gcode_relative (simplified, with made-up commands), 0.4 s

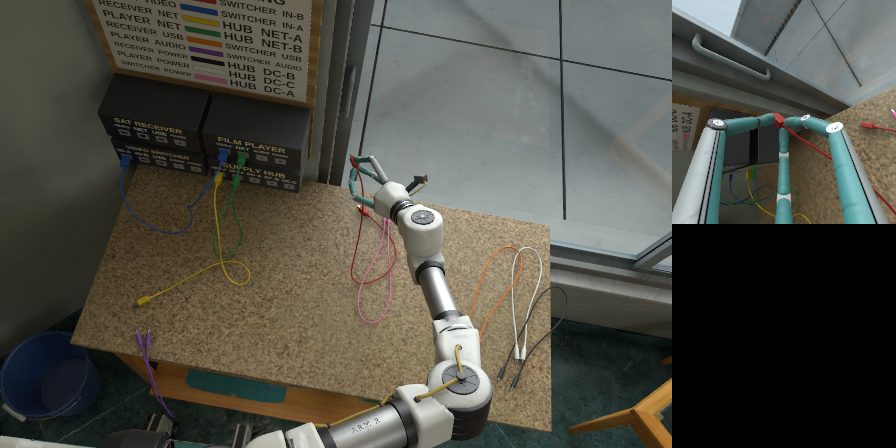R 753 -373 262, 74 47 -49, -45 -19 -87, 13, tips 0 -22 200, 8 3 200, -7 4 200. Base. Camera 22 -302 1419, 45 -3 -89, 11 -99 8

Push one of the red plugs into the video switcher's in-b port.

G91 G1 X-13.3 Y-4.2 Z89.1 A3.2 B-6.0 C-1.0 S9.2
